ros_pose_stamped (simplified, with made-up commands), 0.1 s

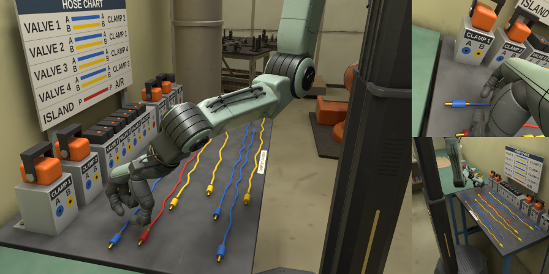R 433 347 34, 9 15 -98, 87 -49 0, 14, tips 22 33 129, 23 80 131, 8 52 89, -14 48 80. Base. Camera 156 865 462, 19 -90 -39, -98 -21 0
pose: {position: {x: 0.4326, y: 0.3474, z: 0.0335}, orientation: {x: -0.860, y: -0.503, z: -0.076, w: 0.044}}
gripper: {position: 0.0139}
thumb: {thumb_x: 0.0221, thumb_y: 0.0330, thumb_z: 0.1290}
index: {index_x: 0.0230, index_y: 0.0796, index_z: 0.1306}
middle: {middle_x: 0.0080, middle_y: 0.0524, middle_z: 0.0893}
ring: {ring_x: -0.0136, ring_y: 0.0484, ring_z: 0.0799}
base: {forward: 0.0000, left: 0.0000, turn_left: 0.000}

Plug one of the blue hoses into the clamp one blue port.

pose: {position: {x: 0.4341, y: 0.3506, z: 0.0314}, orientation: {x: -0.860, y: -0.503, z: -0.075, w: 0.044}}
gripper: {position: 0.0141}
thumb: {thumb_x: 0.0222, thumb_y: 0.0333, thumb_z: 0.1290}
index: {index_x: 0.0227, index_y: 0.0796, index_z: 0.1305}
middle: {middle_x: 0.0080, middle_y: 0.0524, middle_z: 0.0894}
ring: {ring_x: -0.0136, ring_y: 0.0484, ring_z: 0.0792}
base: {forward: 0.0001, left: 0.0000, turn_left: 0.000}
